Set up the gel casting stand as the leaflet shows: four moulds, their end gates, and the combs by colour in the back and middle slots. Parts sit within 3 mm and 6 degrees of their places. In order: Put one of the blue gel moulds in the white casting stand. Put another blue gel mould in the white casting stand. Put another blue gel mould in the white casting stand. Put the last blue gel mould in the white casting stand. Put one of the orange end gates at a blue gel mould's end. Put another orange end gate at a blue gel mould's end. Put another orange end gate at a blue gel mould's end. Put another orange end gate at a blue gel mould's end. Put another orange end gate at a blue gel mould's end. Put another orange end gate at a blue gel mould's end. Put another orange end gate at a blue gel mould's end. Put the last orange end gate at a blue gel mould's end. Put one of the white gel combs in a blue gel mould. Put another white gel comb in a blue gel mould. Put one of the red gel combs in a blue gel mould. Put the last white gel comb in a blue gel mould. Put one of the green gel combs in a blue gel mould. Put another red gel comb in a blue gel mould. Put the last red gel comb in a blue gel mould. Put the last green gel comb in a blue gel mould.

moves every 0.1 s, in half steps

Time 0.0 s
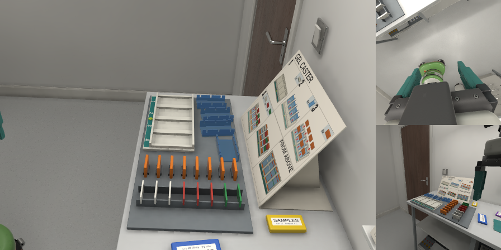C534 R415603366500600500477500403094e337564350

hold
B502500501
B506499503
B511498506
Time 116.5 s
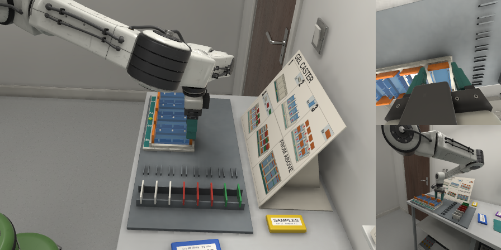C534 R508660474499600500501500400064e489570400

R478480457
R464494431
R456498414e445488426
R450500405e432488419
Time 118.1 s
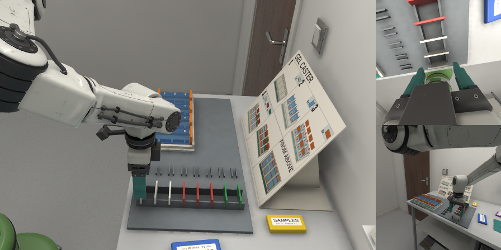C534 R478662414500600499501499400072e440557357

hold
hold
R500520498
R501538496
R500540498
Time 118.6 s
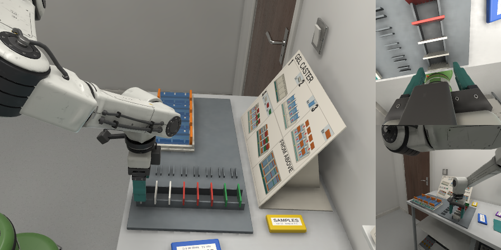C534 R478666414500600499501499400072e441559358

R500528500
R498516500
hold
R500500500
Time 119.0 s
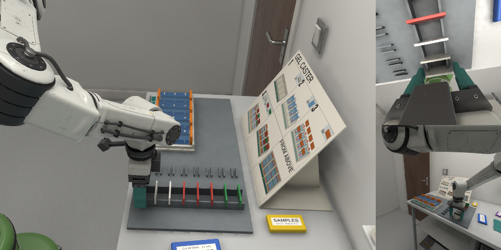C534 R478670414500600499501499400072e441562358

R500500502502500500477
hold
R500498500
hold
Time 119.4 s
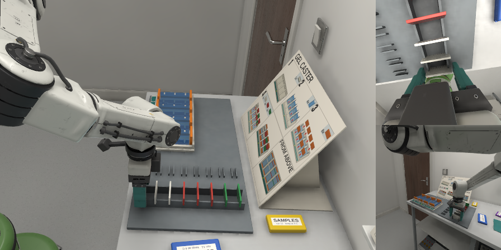C534 R478670414500600500501500400064e441562358

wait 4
R500496500
R500492500
R500488500
hold
R500486500
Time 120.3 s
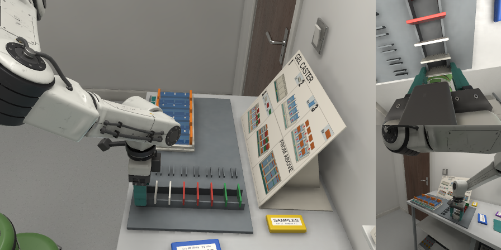C534 R478670414499600500501500400059e441562358

hold
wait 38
R500488500
hold
hold
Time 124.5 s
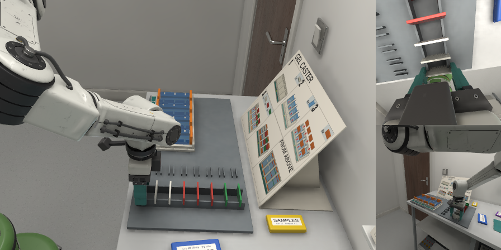C534 R478669414499600500501500400059e441562358

hold
hold
hold
hold
hold
hold
hold
hold
hold
hold
hold
hold
hold
hold
hold
hold
hold
hold
hold
hold
hold
hold
hold
hold
hold
hold
hold
hold
hold
hold
hold
hold
hold
hold
hold
hold
hold
hold
hold
hold
R500488500
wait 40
R498488500
hold
hold
hold
hold
hold
hold
hold
R500488500
hold
hold
hold
hold
hold
hold
hold
hold
hold
hold
hold
hold
hold
hold
hold
hold
hold
hold
hold
hold
hold
hold
hold
hold
hold
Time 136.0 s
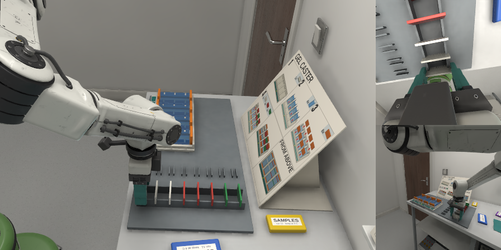C534 R478669414500600500501500400059e441562358

hold
hold
hold
hold
hold
hold
hold
hold
hold
hold
hold
hold
hold
R498488500
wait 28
R500488500
hold
hold
hold
hold
hold
hold
hold
hold
hold
hold
hold
hold
hold
hold
hold
hold
hold
hold
hold
hold
hold
hold
hold
hold
hold
hold
hold
R498488500
hold
hold
hold
hold
hold
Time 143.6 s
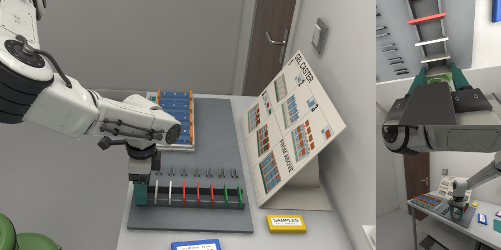C534 R478669414500600500501500400059e441561358

hold
hold
hold
hold
hold
hold
hold
hold
hold
hold
hold
hold
hold
hold
hold
hold
hold
hold
hold
R500488500
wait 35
R498488500
hold
hold
hold
hold
hold
hold
hold
hold
hold
hold
hold
hold
hold
hold
hold
hold
hold
hold
hold
hold
hold
R500488500
hold
hold
